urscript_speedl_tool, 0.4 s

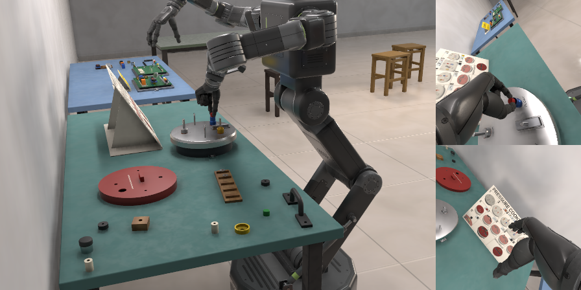R -219 251 1935, 0 100 0, -81 0 -59, 96, tips 15 -12 123, 21 106 124, 4 106 125, -13 107 122, -28 104 102. L -45 493 1734, 0 100 0, 45 0 -89, 4, tips 15 -33 124, 16 -58 126, 6 -45 63, -10 -43 56, -22 -42 51. Base. Camera 609, -2 34 94, 100 5 0

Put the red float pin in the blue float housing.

speedl(in_tool([0.000, 0.000, 0.000, 0.00, 0.00, 0.00]), a=5) # right
rq_move(0) # right
set_thumb([0.000, 0.000, 0.000]) # right
set_index([0.000, 0.000, 0.000]) # right
set_middle([0.000, 0.000, 0.000]) # right
set_ring([0.000, 0.000, 0.000]) # right
set_little([0.000, 0.000, 0.000]) # right
speedl(in_tool([0.000, 0.000, 0.002, 0.00, 0.00, 0.00]), a=5) # left
rq_move(239) # left
set_thumb([-0.003, 0.031, 0.007]) # left
set_index([-0.004, -0.031, 0.009]) # left
set_middle([0.000, 0.000, 0.000]) # left
set_ring([0.000, 0.000, 0.000]) # left
set_little([0.000, 0.000, 0.000]) # left
set_base([0.000, 0.000, 0.000])
